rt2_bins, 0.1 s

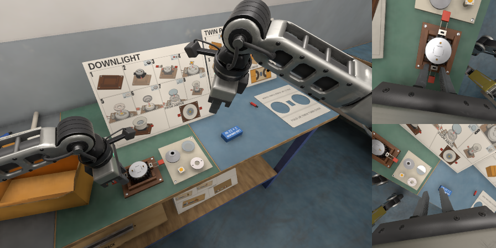R 475 -31 1022, 28 11 -95, 95 -16 26, 26. L 335 218 844, 11 -14 -98, -85 -53 -2, 26. Base. Head 6 46. Camera 120 9 1305, 69 7 -72, 11 -99 0

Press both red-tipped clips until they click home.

0 128 128 128 128 128 128 194 129 127 133 130 127 117 102 128 128 128 128 128
